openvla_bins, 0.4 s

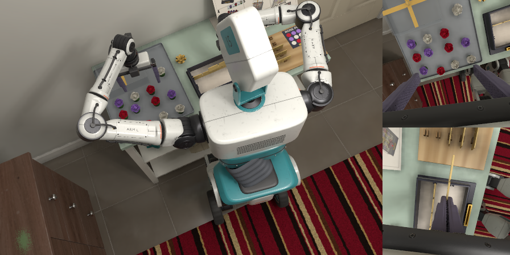R 171 -307 1576, 14 37 92, 39 83 -40, 2. L -201 -178 1400, 11 39 92, 96 -26 0, 128. Base. Camera 1461, -11 -39 -92

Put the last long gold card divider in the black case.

91 163 140 129 130 127 1 128 128 128 128 128 128 255 128 128 128
